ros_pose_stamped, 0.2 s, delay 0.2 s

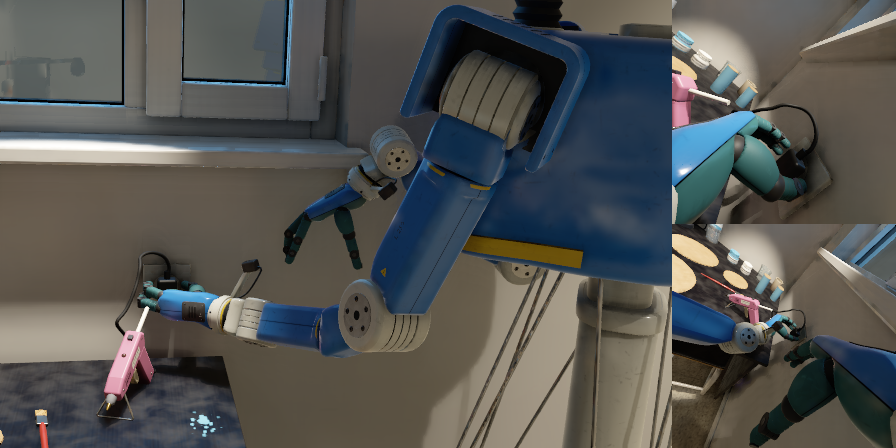R 372 -97 207, 0 0 -100, 98 17 0, 96, tips 15 -12 123, 21 106 124, 4 106 125. L 646 -53 125, 67 -74 -4, -74 -67 3, 50, tips 16 -14 124, 22 -79 125, 4 -79 125. Camera -49 1266 630, 27 -93 -24, -95 -30 6
right_pose: {position: {x: 0.3722, y: -0.0971, z: 0.2066}, orientation: {x: 0.643, y: 0.766, z: -0.001, w: 0.001}}
right_gripper: {position: 0.0960}
right_thumb: {thumb_x: 0.0150, thumb_y: -0.0120, thumb_z: 0.1231}
right_index: {index_x: 0.0212, index_y: 0.1056, index_z: 0.1243}
right_middle: {middle_x: 0.0040, middle_y: 0.1063, middle_z: 0.1253}
left_pose: {position: {x: 0.6457, y: -0.0534, z: 0.1253}, orientation: {x: 0.662, y: -0.282, z: 0.632, w: 0.288}}
left_gripper: {position: 0.0499}
left_thumb: {thumb_x: 0.0156, thumb_y: -0.0140, thumb_z: 0.1240}
left_index: {index_x: 0.0224, index_y: -0.0788, index_z: 0.1254}
left_middle: {middle_x: 0.0044, middle_y: -0.0789, middle_z: 0.1254}

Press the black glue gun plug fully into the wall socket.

right_pose: {position: {x: 0.3724, y: -0.0968, z: 0.2067}, orientation: {x: 0.643, y: 0.766, z: -0.001, w: 0.002}}
left_pose: {position: {x: 0.6314, y: -0.0427, z: 0.1259}, orientation: {x: 0.662, y: -0.282, z: 0.632, w: 0.288}}
left_gripper: {position: 0.0466}
left_thumb: {thumb_x: 0.0152, thumb_y: -0.0152, thumb_z: 0.1244}
left_index: {index_x: 0.0217, index_y: -0.0777, index_z: 0.1254}
left_middle: {middle_x: 0.0040, middle_y: -0.0777, middle_z: 0.1253}
